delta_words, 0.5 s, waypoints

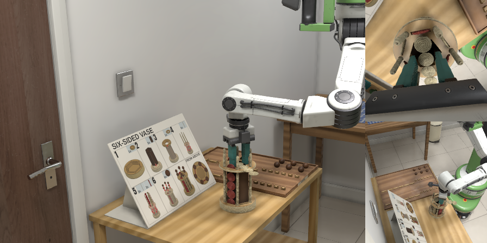R 169 606 1569, 0 100 0, 91 0 41, 38. Base. Camera 774, -1 28 96, 100 3 0

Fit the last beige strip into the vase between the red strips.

R up 30 tipaway 0 B500500500
